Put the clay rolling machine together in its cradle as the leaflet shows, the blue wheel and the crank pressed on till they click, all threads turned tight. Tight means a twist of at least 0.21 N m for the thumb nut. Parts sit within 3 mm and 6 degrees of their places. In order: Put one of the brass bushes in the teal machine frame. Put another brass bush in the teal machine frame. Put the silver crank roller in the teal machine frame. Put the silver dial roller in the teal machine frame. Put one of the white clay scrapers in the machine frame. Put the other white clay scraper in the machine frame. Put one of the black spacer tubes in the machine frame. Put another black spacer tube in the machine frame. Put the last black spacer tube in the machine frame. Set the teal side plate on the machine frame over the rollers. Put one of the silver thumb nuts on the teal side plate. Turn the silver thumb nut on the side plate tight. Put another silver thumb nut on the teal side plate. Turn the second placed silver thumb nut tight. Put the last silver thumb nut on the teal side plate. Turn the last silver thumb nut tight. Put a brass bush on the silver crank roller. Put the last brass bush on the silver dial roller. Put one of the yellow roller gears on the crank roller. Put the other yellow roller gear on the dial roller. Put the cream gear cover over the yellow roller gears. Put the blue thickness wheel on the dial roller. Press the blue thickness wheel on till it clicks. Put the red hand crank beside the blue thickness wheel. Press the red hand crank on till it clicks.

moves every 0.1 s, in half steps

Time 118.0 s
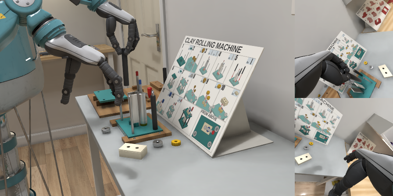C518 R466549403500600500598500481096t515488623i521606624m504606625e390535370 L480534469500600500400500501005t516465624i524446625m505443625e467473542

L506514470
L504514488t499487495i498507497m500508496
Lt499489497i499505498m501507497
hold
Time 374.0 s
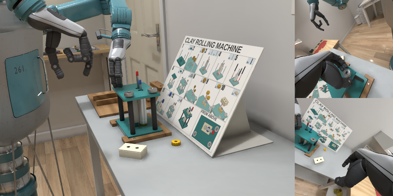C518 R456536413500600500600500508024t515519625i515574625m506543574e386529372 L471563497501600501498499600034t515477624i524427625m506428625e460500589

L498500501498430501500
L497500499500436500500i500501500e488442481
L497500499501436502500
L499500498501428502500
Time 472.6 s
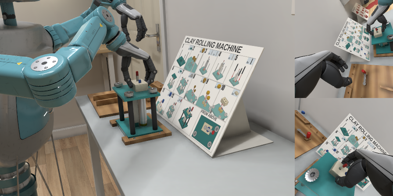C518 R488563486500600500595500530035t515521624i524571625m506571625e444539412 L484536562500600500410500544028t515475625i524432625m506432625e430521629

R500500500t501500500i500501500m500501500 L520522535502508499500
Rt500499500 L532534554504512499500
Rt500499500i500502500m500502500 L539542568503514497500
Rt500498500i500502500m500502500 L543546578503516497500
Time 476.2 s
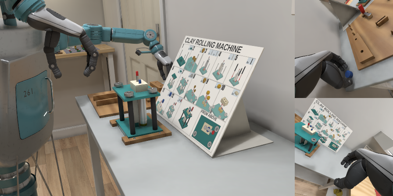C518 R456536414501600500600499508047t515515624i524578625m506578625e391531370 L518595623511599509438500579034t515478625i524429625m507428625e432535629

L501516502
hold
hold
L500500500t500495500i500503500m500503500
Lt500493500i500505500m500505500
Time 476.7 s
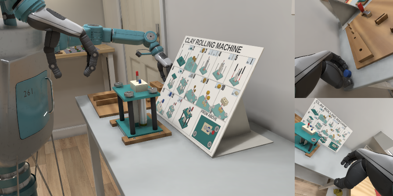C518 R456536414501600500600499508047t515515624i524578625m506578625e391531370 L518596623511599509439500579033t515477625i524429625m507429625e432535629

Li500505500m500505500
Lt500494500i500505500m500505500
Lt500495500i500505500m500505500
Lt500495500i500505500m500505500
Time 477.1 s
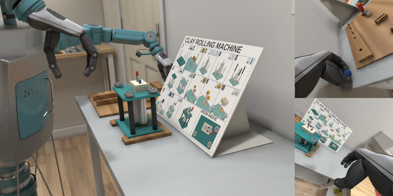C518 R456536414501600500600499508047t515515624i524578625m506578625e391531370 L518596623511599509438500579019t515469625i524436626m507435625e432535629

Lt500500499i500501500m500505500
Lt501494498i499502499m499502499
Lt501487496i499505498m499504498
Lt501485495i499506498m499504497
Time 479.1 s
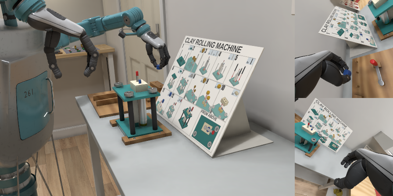C518 R456536414500600500600500508047t515515624i524578625m506578625e391530369 L506565566508599512419500559014t515467624i524437625m506437625e434527628

L478468399500484500500
L480470398498486501500
L480470398498486501500
L479470401500486500500e563458431
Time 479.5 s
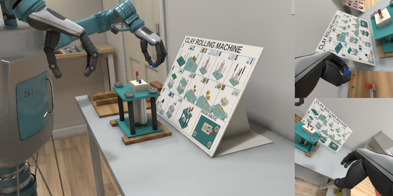C518 R456536414500600500600500508047t515515624i524578625m506578625e391530369 L501558542507599512412500548014t515467624i524437625m506437625e448521617

L478468399500486500500e560452421
L481468400498486501500e556456412
L481470400498486501500e551462405
L481470400500486500500e543462400
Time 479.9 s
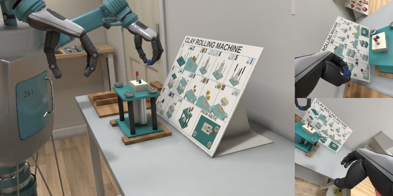C518 R456536414500600500600500508047t515515624i524578625m506578625e391530369 L497552523505599513408500540014t515467624i524437625m506437625e460511599

L478468399500486500500e533456395
R499500498 L478468399500486500500
L479470401500486500500
L479472401499484498500
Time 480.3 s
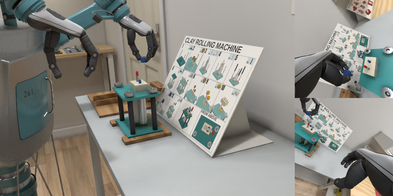C518 R456536414500600500600500508047t515515624i524578625m506578625e391530369 L492544498504599514404500528014t515467624i524437625m506437625e466503575

L480478405499482498500
L484506420498488501500
L488536440e500506440
L494548468500498500500
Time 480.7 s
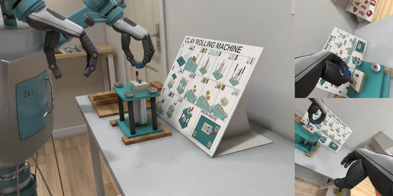C518 R456536414500600500600500508047t515515624i524578625m506578625e391530369 L489547483502599514402499521014t515467624i524437625m506437625e466501556

L496540491
L500524500
L501510502
hold
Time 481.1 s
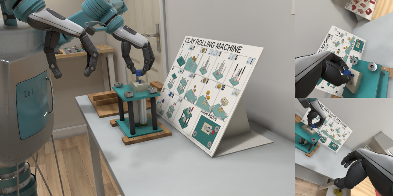C518 R456536414501600500600499508047t515515624i524578625m506578625e391530369 L488552482503599514402500520014t515467624i524437625m506437625e467503554

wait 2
L500502500
L500506500
L500510500
L498512501t501484495i498510497
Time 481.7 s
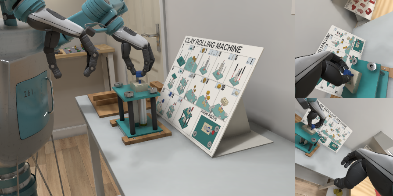C518 R456536414501600500600499508047t515515624i524578625m506578625e390530369 L488552482503599514402500520014t515467624i524437625m506437625e467504554

L498510501
L500508500
L500508500
L500506500
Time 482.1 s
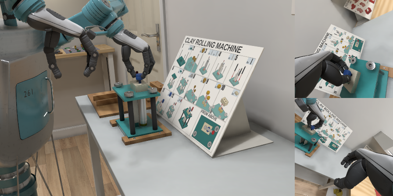C518 R456536414501600500600499508047t515515624i524578625m506578625e390530369 L488554482503599514402500520014t515467624i524438625m506437625e467505554

L500506500
L500506500
L500506500
L500506500
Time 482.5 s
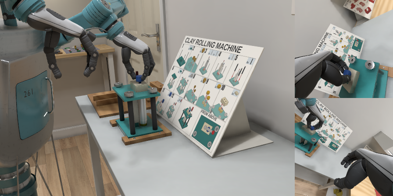C518 R456536414501600500600499508047t515515624i524578625m506578625e390530369 L488556482503599514402500520014t515467624i524438625m506437625e468505554

L500506500
L500504500
L500502500
L500502500
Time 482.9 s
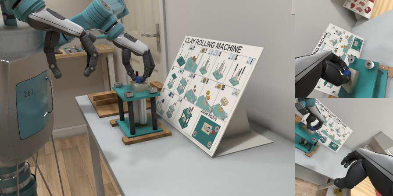C518 R456536414501600500600499508047t515515624i524578625m506578625e390530369 L488557482503599514402500520014t515467624i524438625m506437625e468506554

hold
hold
L500504500
L500508500t502475490i498514495m500512494
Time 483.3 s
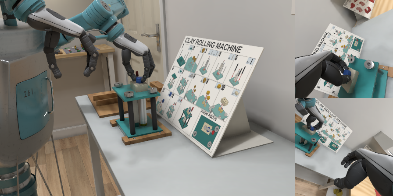C518 R455536414501600500600499508047t515515624i524578625m506578625e390530369 L488557482503599514402500520014t514467624i524438625m506438625e468506554

L500510500t503469486i497517494m499515493
L500514500t504468486m499515493
L500516500
L500520500
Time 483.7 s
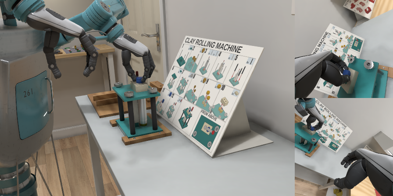C518 R455536414501600500600499508047t515515624i524578625m506578625e390530369 L488558482504599513402501520013t513467624i523438625m505438624e468507554

L501524502
L499526503t506467485i498516494
hold
L501522502
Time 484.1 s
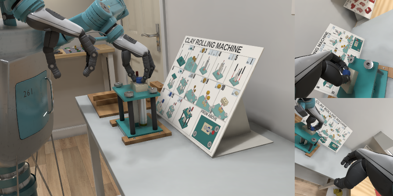C518 R455536414501600500600499508047t515515624i524578625m506578625e390530369 L488558482504599513402501520013t513466624i523438625m505438624e468507554

L501512502
L501500502
L500500500
hold
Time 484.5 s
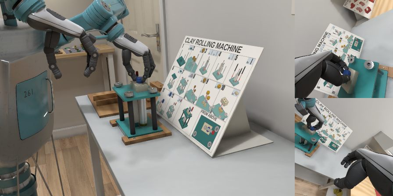C518 R456536414500600500600500508047t515515624i524578625m506578625e391530369 L488557482503599514402500520013t514466624i523438625m505438624e468507554

L498502501
hold
Lt504475490i498512496m500512495
Lt501491498i499504499m500504499
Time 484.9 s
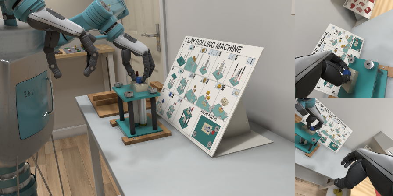C518 R455536414501600500600499508047t515515624i524578625m506578625e391530369 L488557482503599514402500520013t514466624i524438625m505438625e468507554

Lt500501500i500499500m500499500
Lt500501500i500499500m500499500
Lt500501500i500499500m500498500
Lt500502500i500498500m500498500
Lt500506500i500496500m500495500
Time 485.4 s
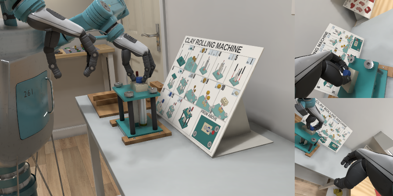C518 R456536414501600500600499508047t515515624i524578625m506578625e391530369 L488557482503599514402500520019t514469624i524435625m505435625e468507554

Lt501506500i500495500m501495500
Lt501504500i500497500m501497500
Lt501501500i500499500m501501500
L500498500i500501500
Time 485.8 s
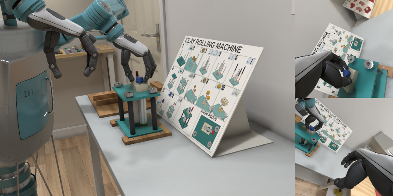C518 R456536414501600500600499508047t515515624i524578625m506578625e391530369 L488558482503599514402500520028t515475624i524431625m506432625e468507554

L500486500
L498474501
L494478500494500500500
L489488498488500502500e500494517
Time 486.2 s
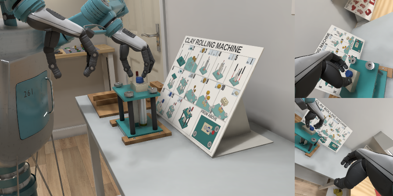C518 R455536414501600500600499508047t515515624i524578625m506578625e390530369 L487554482502599511402500520027t515474624i524432625m506432625e468505555

L484496498486500503500e501498519
L482498498486500503500e502502523
L487502499488500502500
L491504499490500502500
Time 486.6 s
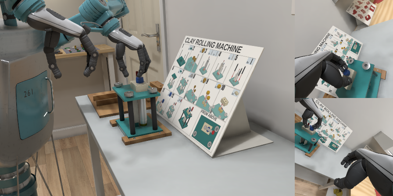C518 R456536414501600500600499508047t515515624i524578625m506578625e390530369 L484553481500600501402500520027t515474624i524432625m506432625e468505559

L496508500
L498512501
L500512500
L500514500m500499501
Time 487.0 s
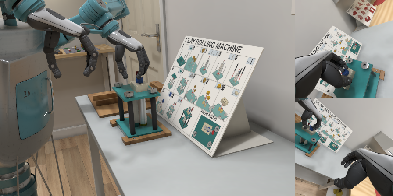C518 R455536414501600500600499508047t515515624i524578625m506578625e390530369 L484555481501600500402501520026t515474624i524432625m506434624e468506560

L500516500m500498502
L498520501
L498522501m501496503
L498526501m501495504
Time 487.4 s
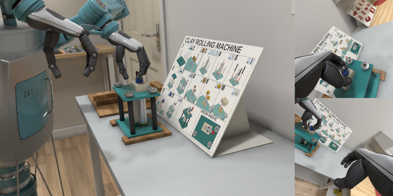C518 R455536414501600500600499508047t515515624i524578625m506578625e390530369 L484555481502600499402502520025t515475624i524432625m506436622e468507560

L498530501m501494504
L496532501m501493505
Lm501491506
L498524501m501486508
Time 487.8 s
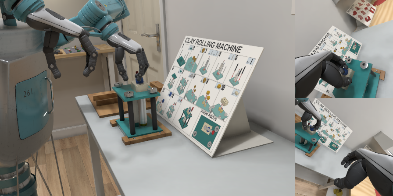C518 R455536414501600500600499508047t515515624i524578625m506578625e390530369 L484556481502600499402502520023t515474624i524432625m506441620e469507560

L501510502m501484509
L501496502m501481509
L503488501m501481508
L503484501m500482506
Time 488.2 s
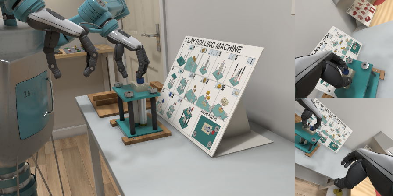C518 R455536414501600500600499508047t515515624i524578625m506578625e390530369 L483554481501600500402501520028t515474624i524432625m507430627e468506560

L501490502
L500494500m500504498
Lm500511496
Lm500511496
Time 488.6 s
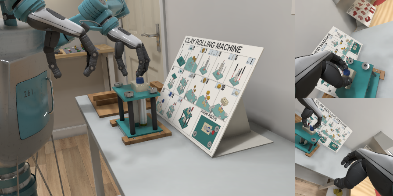C518 R456535414501600500600499508047t515515624i524578625m506578625e391530369 L483552481500600500402500521029t515474624i524432625m507428627e468506560

Lm500506497
L500506500
L500510500
L500512500
